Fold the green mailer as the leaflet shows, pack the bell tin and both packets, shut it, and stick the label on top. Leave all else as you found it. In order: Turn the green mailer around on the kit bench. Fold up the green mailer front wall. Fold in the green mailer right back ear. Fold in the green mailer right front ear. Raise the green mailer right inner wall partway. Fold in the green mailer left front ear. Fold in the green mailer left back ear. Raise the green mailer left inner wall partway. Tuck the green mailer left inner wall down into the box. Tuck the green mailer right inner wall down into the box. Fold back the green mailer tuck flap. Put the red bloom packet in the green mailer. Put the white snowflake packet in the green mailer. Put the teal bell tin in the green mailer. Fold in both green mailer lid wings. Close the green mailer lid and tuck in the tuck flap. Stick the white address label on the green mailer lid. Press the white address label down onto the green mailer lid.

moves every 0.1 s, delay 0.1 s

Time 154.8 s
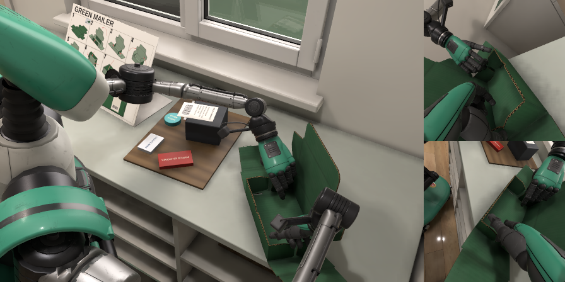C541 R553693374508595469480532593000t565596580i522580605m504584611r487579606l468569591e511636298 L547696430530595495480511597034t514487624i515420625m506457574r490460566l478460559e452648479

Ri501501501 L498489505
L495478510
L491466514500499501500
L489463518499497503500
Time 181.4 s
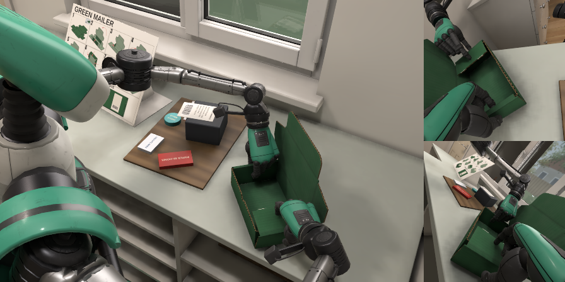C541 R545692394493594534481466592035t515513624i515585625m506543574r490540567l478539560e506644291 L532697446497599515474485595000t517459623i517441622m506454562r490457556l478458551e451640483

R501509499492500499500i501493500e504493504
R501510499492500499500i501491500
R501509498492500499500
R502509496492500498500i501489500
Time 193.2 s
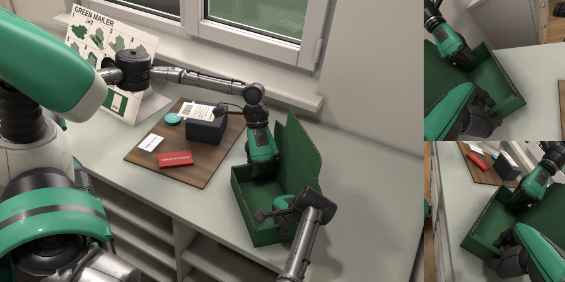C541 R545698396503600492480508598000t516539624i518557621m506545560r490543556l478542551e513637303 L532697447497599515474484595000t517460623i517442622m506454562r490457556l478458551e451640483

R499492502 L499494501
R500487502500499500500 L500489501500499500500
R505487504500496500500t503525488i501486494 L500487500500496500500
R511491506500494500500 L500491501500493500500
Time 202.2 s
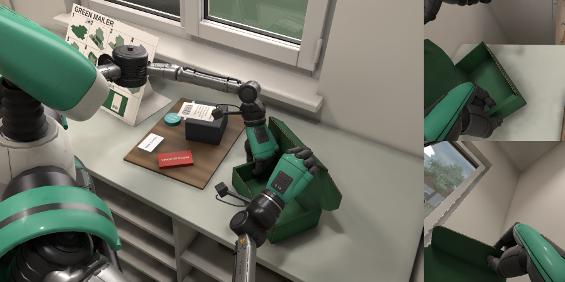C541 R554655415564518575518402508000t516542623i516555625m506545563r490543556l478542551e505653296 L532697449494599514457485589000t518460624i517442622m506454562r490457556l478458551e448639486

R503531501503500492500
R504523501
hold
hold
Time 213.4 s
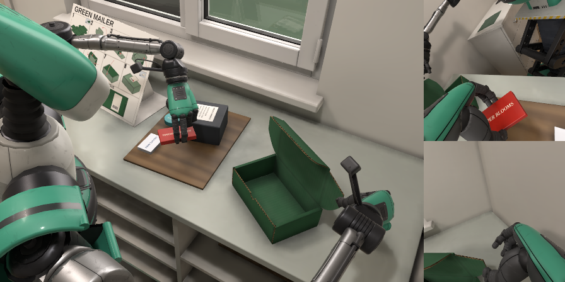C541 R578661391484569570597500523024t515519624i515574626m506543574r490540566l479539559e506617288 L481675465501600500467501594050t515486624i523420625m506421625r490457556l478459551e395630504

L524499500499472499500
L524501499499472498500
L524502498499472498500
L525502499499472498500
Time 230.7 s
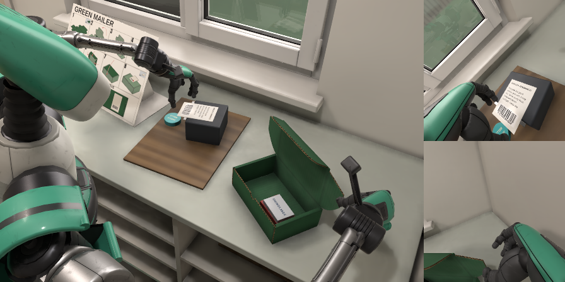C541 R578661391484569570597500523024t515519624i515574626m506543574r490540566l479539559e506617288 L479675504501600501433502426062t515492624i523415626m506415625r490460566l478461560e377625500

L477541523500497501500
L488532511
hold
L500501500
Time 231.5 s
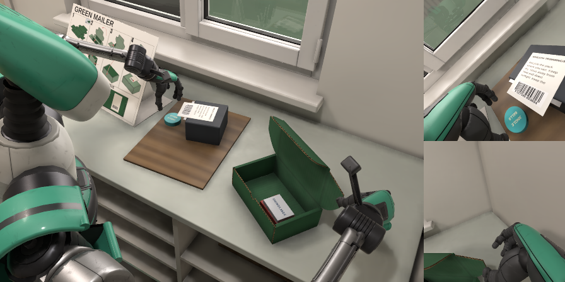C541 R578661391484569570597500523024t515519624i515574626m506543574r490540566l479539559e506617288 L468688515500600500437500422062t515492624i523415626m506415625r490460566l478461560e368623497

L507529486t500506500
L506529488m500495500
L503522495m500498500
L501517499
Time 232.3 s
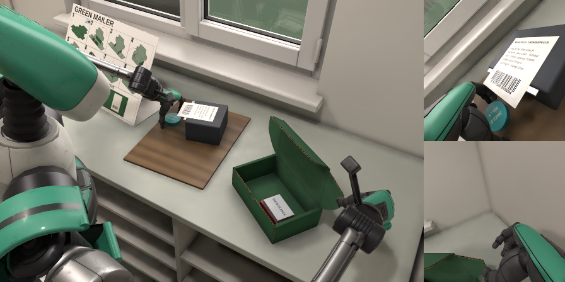C541 R578661391484569570597500523024t515519624i515574626m506543574r490540566l479539559e506617288 L471702511500600501437501422074t515498624i523409626m506410625r490460566l478461560e374626499

hold
L499501500t500495500i500504500m500505500
L499499500
Li500504500
Lt500496500i500504500m500505500
Lt500496500i500504500m500505500
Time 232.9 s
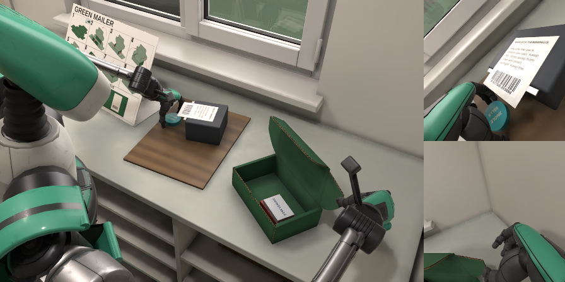C541 R578662391484569570597500523024t515519624i515574626m506543574r490540566l479539559e506617288 L471702511500600501437501422065t515494624i523412626m506414625r490460566l478461560e374626499

Lt500496500i500504500m500505500
Lt500496500i500504500m500505500
Lt500496500i500504500m500505500
Lt500496500i500505500m500505500
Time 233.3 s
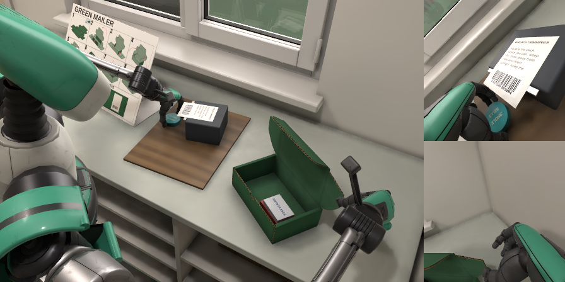C541 R578661391484569570597500523024t515519624i515574626m506543574r490540566l479539559e506617288 L471702511500600500437500422055t515489624i523417626m506420625r490460566l478461560e374626499

Lt500501500i500505500m501500500
Li500505500
Li500505500m500499500
Lt500499500i500501500m500501500
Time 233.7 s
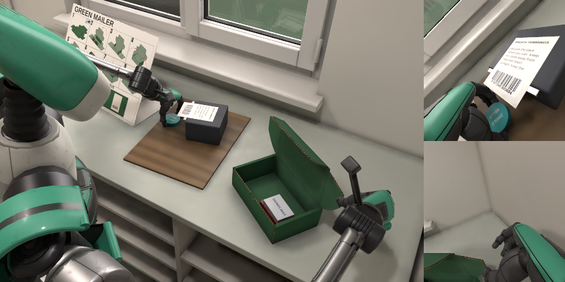C541 R578661391484569570597500523024t515519624i515574626m506543574r490540566l479539559e506617288 L471702511500600500437500422053t515489624i524422626m507421625r490460566l478461560e374626499

L500499499t500491499i500502499m500504499r500500499l501500499
Lt501484499i500505499m500507499r500500497l501500497
L500499500t501481498i499508499m500508499
Li499509499m500508498r500500497
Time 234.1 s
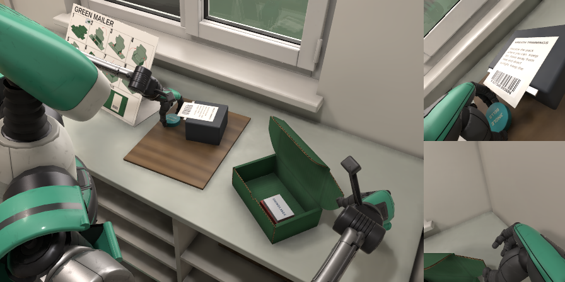C541 R578661391484569570597500523024t515519624i515574626m506543574r490540566l479539559e506617288 L471702511500600500437500422049t515487624i524422625m507422625r490460564l479461558e374626499

Lt501482498i499511499m499510498r500500497l501499497
hold
L500499500r500500497
Lt502481497r500500497l500500498
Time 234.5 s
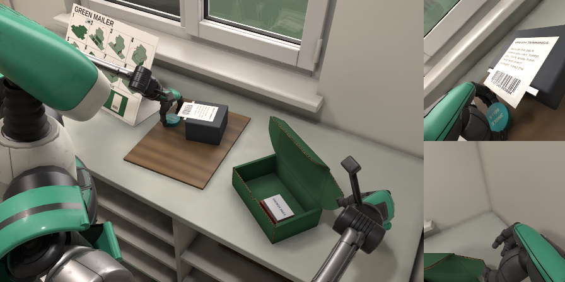C541 R578661391484569570597500523024t515519624i515574626m506543574r490540566l479539559e506617288 L471702511500600500437500422048t515487625i524423626m506423625r490460561l480460555e374626499

hold
hold
L500486500i499510498r500499498l500499498
L500471500
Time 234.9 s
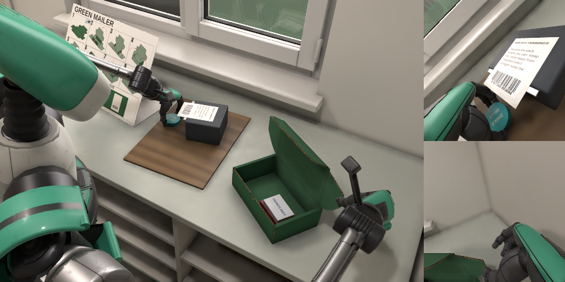C541 R578662391484569570597500523024t515519624i515574626m506543574r490540566l479539559e506617288 L471700511500600500437500422048t515487625i524423626m506423625r490460558l479460552e373626499

L500456500
L501447498r499499499l500499499
L509449489500502500500
L519459478500505499500
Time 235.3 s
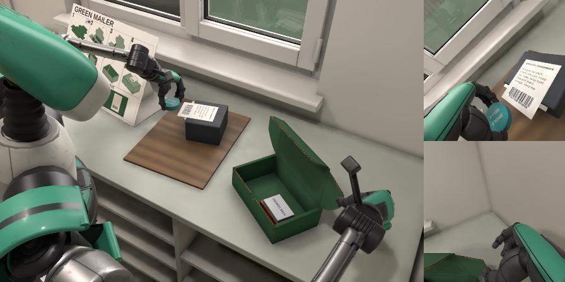C541 R578661391484569570597500523024t515519624i515574626m506543574r490540566l479539559e506617288 L472680509500600501436501423048t515487625i524423625m506423625r490458556l478459551e371623498

L530477467501507499500t501481497m501508498r500498499
L537493459501509499500
L540500456501510499500e546514512
L540501455501510498500
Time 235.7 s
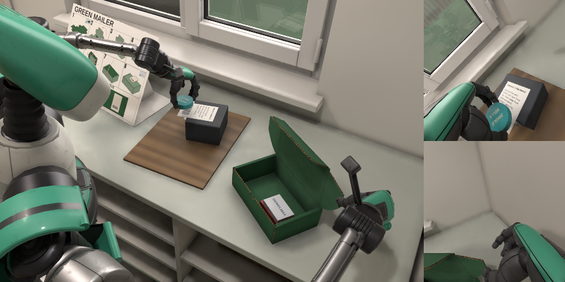C541 R578661391484569570597500523024t515519624i515574626m506543574r490540566l479539559e506617288 L484674496502600502429502430048t515487625i524424625m507423625r490457556l478459551e381627501

L539500455502509497500
L538502454502509498500
L539501455501510498500
L539501455501510498500e551509493
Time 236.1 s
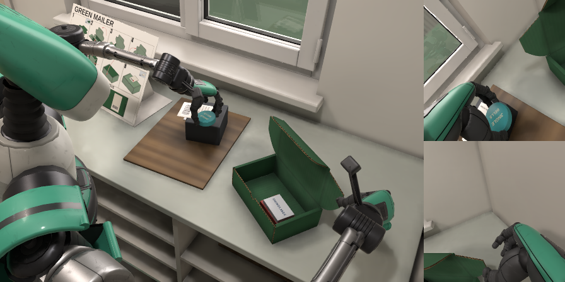C541 R578661391484569570597500523024t515519624i515574626m506543574r490540566l479539559e506617288 L504675474505600504419506442048t515487625i524424625m507423625r490457556l478459551e408634503

L537501454502509497500e550507490
L536501453502508496500e549508486
L534502452502507495500e547510482
L534502451502506495500e545508478
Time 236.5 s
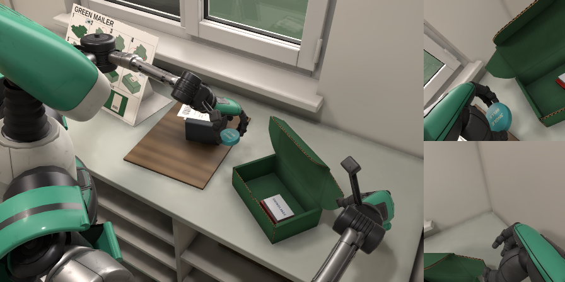C541 R578661391484569570597500523024t515519624i515574626m506543574r490540566l479539559e506617288 L519676454510599506413512453048t515487625i524424625m507423625r490457556l478459551e429638497

L534505453502506496500e544508475
L535511458500505499500e540508473
L533525475497503505500e531510475
L529535492495502510500e521510479
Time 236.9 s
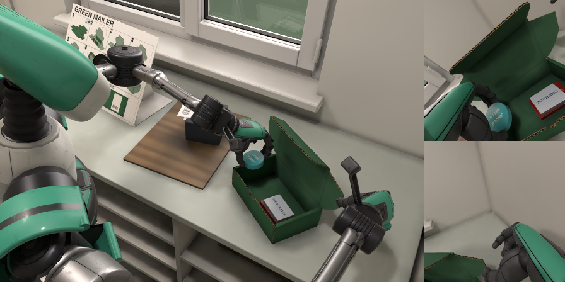C541 R578662391484569570597500523024t515519624i515574626m506543574r490540566l479539559e506617288 L533679438512599506410513459048t515487625i524424625m507423625r490457556l478459551e443640489

L517540501495501509500e510513487
L506538502497500505500e502514493
L500533502e499513497
L499527501499500500500e498510498
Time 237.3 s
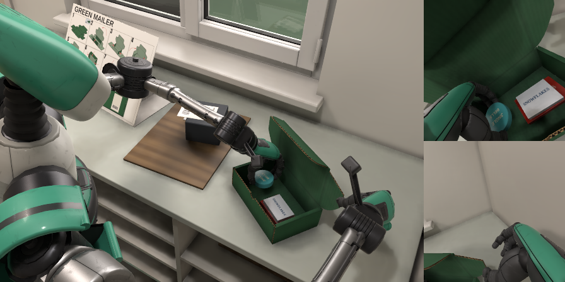C541 R578661391484569570597500523024t515519624i515574626m506543574r490540566l479539559e506617288 L539695437500600501409500459048t515487625i524424625m507423625r490457556l478459551e449645482

L500520501499500500500
L499514501
L499508501
hold
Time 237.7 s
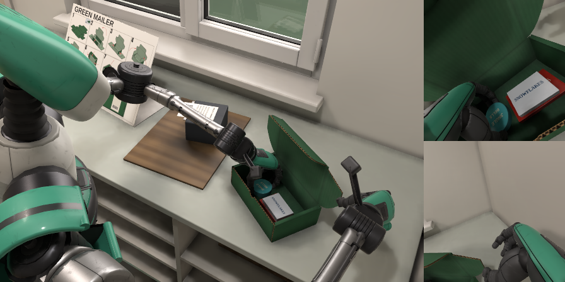C541 R578661391484569570597500523024t515519624i515574626m506543574r490540566l479539559e506617288 L539703437500600500409500459048t515487625i524424625m507423625r490457556l478459550e449649481

hold
Lt502486498i499507499m500506498
L500500500t501495500i500502500m500502500
Lt500501500i500499500m500499500
Lt500501500i500499500m500499500
Lt500501500i500498500m500498500
Lt500502500i500498500m500498500
Lt500504500i500496500m500496500
Lt500503500m500496500
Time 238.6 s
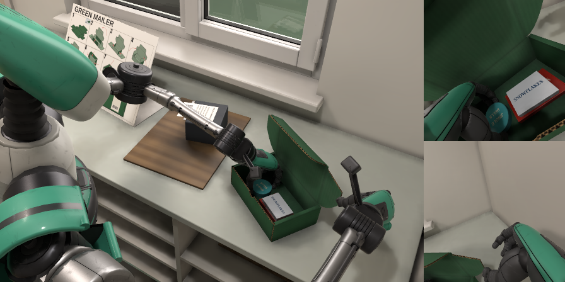C541 R578661391484569570597500523024t515519624i515574626m506543574r490540566l479539559e506617288 L539703437500600500409500459055t515491625i524420625m507420625r490457556l478459550e449649481

Lt500501500m500496500
hold
Lt500499500
hold
L500496500
L500481500
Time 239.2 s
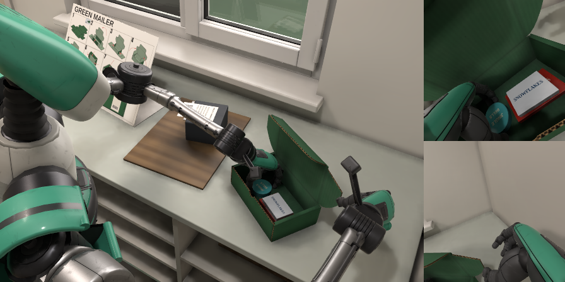C541 R578661391484569570597500523024t515519624i515574626m506543574r490540566l479539559e506617288 L539703437500600500409500459059t515491625i524418625m507417625r490457556l478459550e449649481

L499465501
L493455505501500498500t500499500i500499500r500501502l500501503
L485454509502500495500m500501500r500502506l501503504e488482517
L477457517501499492500r500502504l500502506e475483525
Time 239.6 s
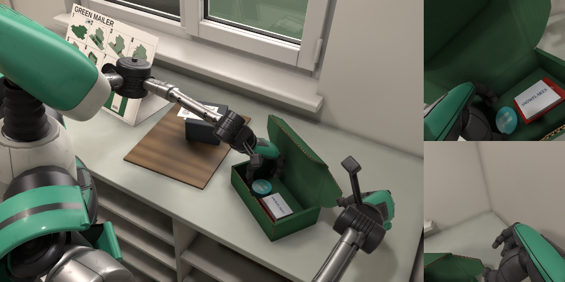C541 R578661391484569570597500523024t515519624i515574626m506543574r490540566l479539559e506617288 L538691438501600500409501459059t515491625i524418625m507416625r490457556l478459551e448645483

L472462525497499491500t500499500r500502506l500501503e462487530
L475470533489499492500r500501505l500500502
L481479536482499494500l501500502
L486484537479498495500
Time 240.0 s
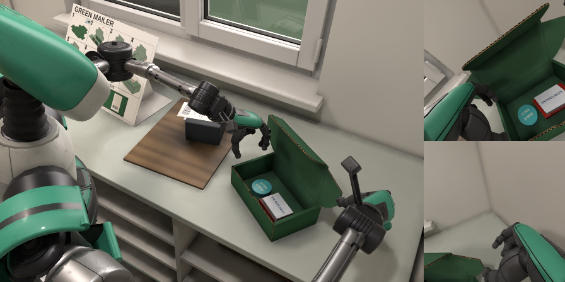C541 R578661391484569570597500523024t515519624i515574626m506543574r490540566l479539559e506617288 L528675448514599495410511458058t515490625i524417625m507417625r490460563l478461556e433639495

L488486536479498496500r500500501
L489486535479499496500r500500501l500500502
L490487532480499496500
L494492521487499497500
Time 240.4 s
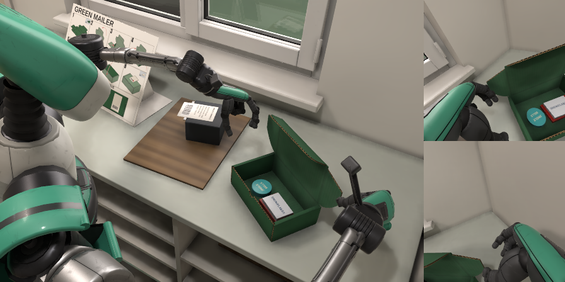C541 R578661391484569570597500523024t515519624i515574626m506543574r490540566l479539559e506617288 L522668464522590463412502453058t515490625i524417625m507417625r490460566l479461559e409637503

L498497508
hold
hold
hold
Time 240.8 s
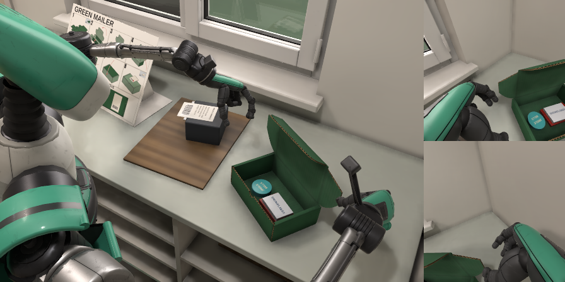C541 R578661391484569570597500523024t515519624i515574626m506543574r490540566l479539559e506617288 L521666467523587456412500453058t515490625i524417625m507417625r490460566l479461559e407637503

hold
L499500500
L499499499
hold
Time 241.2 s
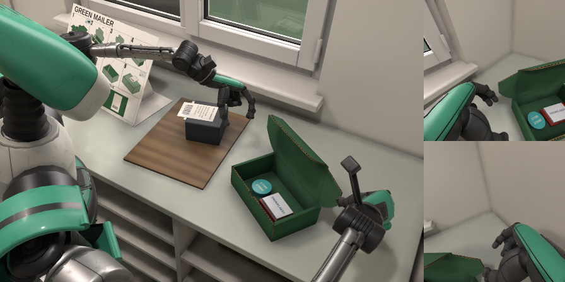C541 R578661391484569570597500523024t515519624i515574626m506543574r490540566l479539559e506617288 L521666467523587456412500453058t515490625i524417625m507417625r490460566l479461559e407637503

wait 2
Li499499500
L500500500t500505501i498493501m499510497
Lt500513500i495485500m498530480
Lt500519499i494482499m499536462
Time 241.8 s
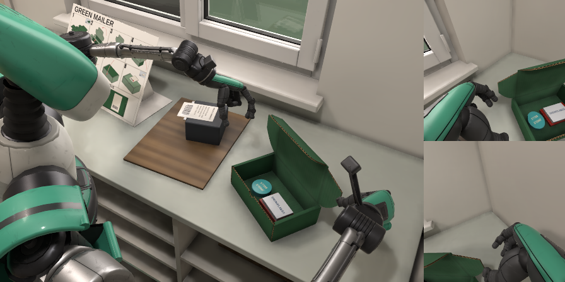C541 R578661391484569570597500523024t515519624i515574626m506543574r490540566l479539559e506617288 L521666467523587456412500453060t515493625i523413626m506423623r490460566l479461559e407637503

Lt500517498i494486498m501527458
Li496492498m501511473
hold
Lm500501494
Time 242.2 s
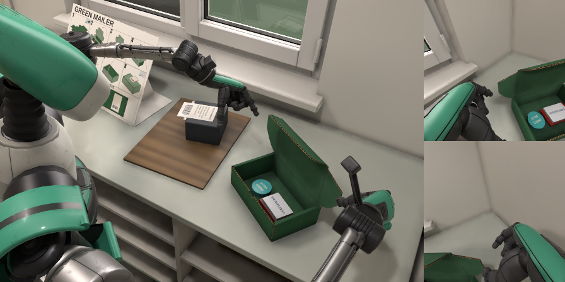C541 R578661391484569570597500523024t515519624i515574626m506543574r490540566l479539559e506617288 L521666467523587456412500453070t515511623i516396624m506457579r490460566l479461559e407637503

Lm500500495
hold
hold
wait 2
Rt500501500i500498500 L507498503497498498500t500495501i499501500
